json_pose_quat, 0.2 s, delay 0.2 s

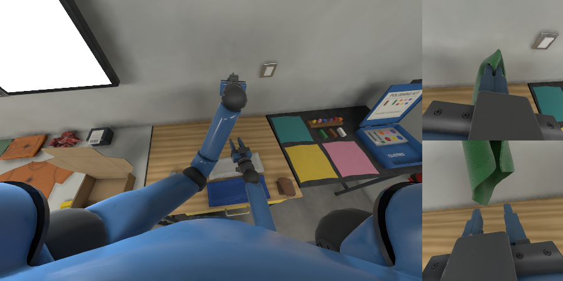R 536 -132 1013, 97 22 -11, 23 -97 0, 37. L 659 -90 1291, 93 -8 -36, -9 -100 -1, 4. Base. Head 0 56. Camera 101 0 1662, 56 0 -83, 0 -100 0
{"right": {"position": [0.536, -0.132, 1.013], "rotation": [0.074, -0.738, -0.086, -0.665], "gripper": 0.037}, "left": {"position": [0.659, -0.090, 1.291], "rotation": [0.023, 0.825, -0.040, 0.563], "gripper": 0.004}, "base": [0.000, 0.000, 0.000], "head": [0.001, 0.977]}

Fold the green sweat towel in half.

{"right": {"position": [0.538, -0.132, 1.013], "rotation": [0.066, -0.739, -0.077, -0.666]}, "left": {"position": [0.658, -0.120, 1.293], "rotation": [0.021, 0.810, -0.031, 0.585], "gripper": 0.001}}
